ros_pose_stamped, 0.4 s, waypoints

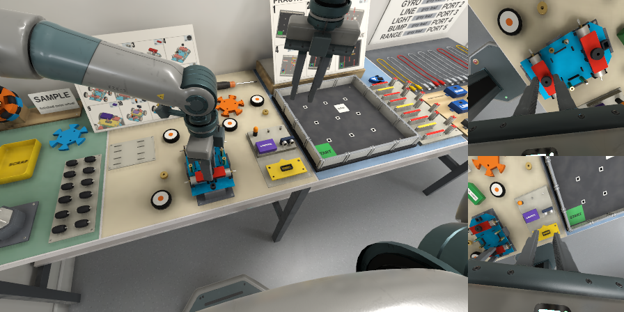R 509 -307 244, 0 0 -100, -50 -87 0, 32. L 461 -47 83, 0 0 -100, 92 -38 0, 32. Base. Camera 127 -22 588, 57 -16 -80, -27 -96 0
right_pose: {position: {x: 0.5092, y: -0.3074, z: 0.2436}, orientation: {x: -0.967, y: 0.256, z: -0.001, w: 0.000}}
right_gripper: {position: 0.0317}
left_pose: {position: {x: 0.4605, y: -0.0475, z: 0.0834}, orientation: {x: -0.831, y: -0.556, z: -0.001, w: 0.002}}
left_gripper: {position: 0.0324}
base: {forward: 0.0000, left: 0.0000, turn_left: 0.000}

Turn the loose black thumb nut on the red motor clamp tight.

right_pose: {position: {x: 0.5092, y: -0.3073, z: 0.2436}, orientation: {x: -0.967, y: 0.256, z: -0.001, w: 0.000}}
left_pose: {position: {x: 0.4605, y: -0.0480, z: 0.0835}, orientation: {x: -0.909, y: -0.416, z: -0.004, w: -0.001}}
left_gripper: {position: 0.0200}
base: {forward: 0.0000, left: -0.0001, turn_left: 0.000}
